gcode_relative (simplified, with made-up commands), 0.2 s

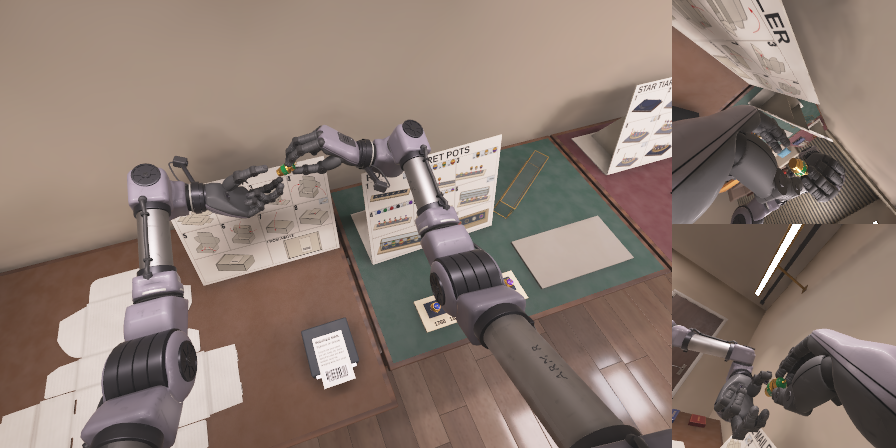R 659 -63 378, 7 92 -38, 23 36 91, 11, tips 15 35 124, 22 62 125, 5 59 125, -12 43 56, -28 40 51. L 660 -7 357, -3 -92 38, -1 38 92, 45, tips 15 -17 124, 23 -77 126, 5 -77 125, -11 -40 66, -27 -37 59. Base. Head -17 60. Camera 223 -20 877, 47 -15 -87, -30 -96 0

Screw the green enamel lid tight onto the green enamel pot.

T1 G91 G1 X0.3 Y1.0 Z-0.1 A0.0 B0.0 C0.0 S0.0
T2 G91 G1 X-0.3 Y-1.1 Z0.1
